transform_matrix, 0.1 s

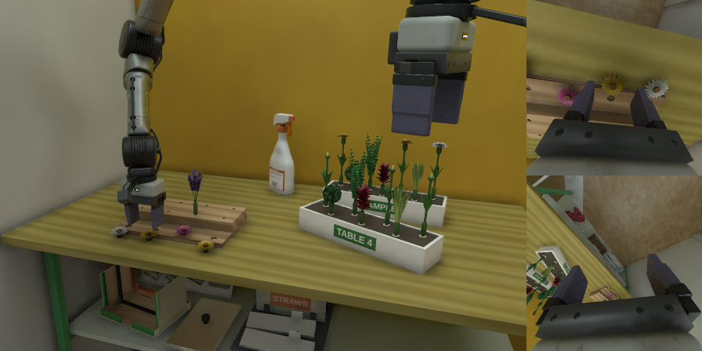R 605 57 387, 0 0 -100, 0 -100 0, 94. L -67 128 60, 0 0 -100, -93 -37 0, 58. Base. Camera 753 -421 454, -60 74 -28, 78 63 1
right matrix: 1.000 0.000 0.000 0.605 0.000 -1.000 0.001 0.057 0.000 -0.001 -1.000 0.387; gripper: 0.094
left matrix: 0.371 -0.928 0.001 -0.067 -0.928 -0.371 0.000 0.128 0.001 -0.001 -1.000 0.060; gripper: 0.058
base: 0.000 0.000 0.000

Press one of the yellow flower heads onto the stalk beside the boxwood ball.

left matrix: 0.371 -0.928 0.001 -0.068 -0.928 -0.371 0.000 0.127 0.001 -0.001 -1.000 0.043
